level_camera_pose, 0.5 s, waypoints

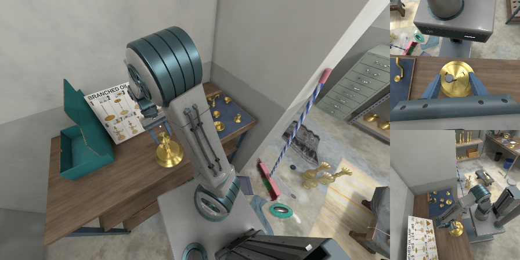R -149 506 352, 32 87 -38, -77 1 -64, 59. Base. Head -25 52. Camera 678, 0 79 62, 100 0 0
R463626338532587462423501436059 B500500500 E500500

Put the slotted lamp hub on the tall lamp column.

R463626338532587462423501436078
